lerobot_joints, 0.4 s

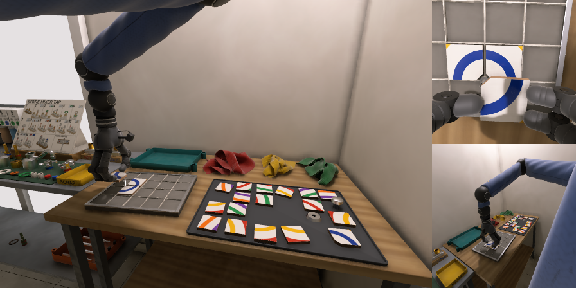R joints 108 11 -110 120 -67 7 -7, 560 84 78, 1 -1 -100, -91 -41 0, 46, tips 0 -35 159, 15 33 160, -15 33 160. Torso joints 633. Base. Camera 225 -571 390, 79 54 -29, 56 -83 -1
{"j1.pos": 108.3, "j2.pos": 10.7, "j3.pos": -110.5, "j4.pos": 120.2, "j5.pos": -67.3, "j6.pos": 6.9, "j7.pos": -6.7, "grip.pos": 30, "thumb_x.pos": 0.0, "thumb_y.pos": -35.1, "thumb_z.pos": 158.9, "index_x.pos": 15.2, "index_y.pos": 33.4, "index_z.pos": 160.0, "middle_x.pos": -15.2, "middle_y.pos": 33.4, "middle_z.pos": 160.1, "t1.pos": 633.4, "forward.pos": 0.0, "left.pos": 0.0, "turn_left.pos": 0.0}

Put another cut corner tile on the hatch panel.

{"j1.pos": 105.5, "j2.pos": 8.2, "j3.pos": -111.2, "j4.pos": 118.8, "j5.pos": -66.5, "j6.pos": 4.3, "j7.pos": -7.3, "grip.pos": 20, "thumb_x.pos": 0.0, "thumb_y.pos": -30.2, "thumb_z.pos": 156.9, "index_x.pos": 15.2, "index_y.pos": 29.4, "index_z.pos": 158.3, "middle_x.pos": -15.2, "middle_y.pos": 29.4, "middle_z.pos": 159.1, "t1.pos": 633.4, "forward.pos": 0.0, "left.pos": 0.0, "turn_left.pos": 0.0}
